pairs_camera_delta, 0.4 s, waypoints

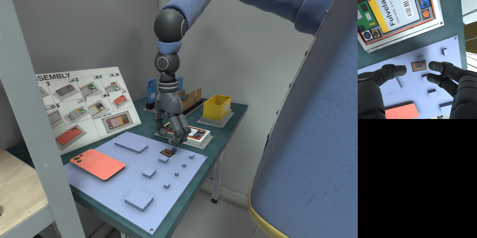R -33 71 632, 1 92 39, 61 30 -73, 46, tips 0 -35 159, 15 33 160, -15 33 160. Camera 366, 1 -92 -39

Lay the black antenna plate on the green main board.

position x=-7 y=+24 z=-4 rotation rx=-0.3 ry=-12.7 rz=-5.0 grip=+1 thumb thumb_x=+0 thumb_y=+0 thumb_z=+0 index index_x=+0 index_y=+0 index_z=+0 middle middle_x=+0 middle_y=+0 middle_z=+0
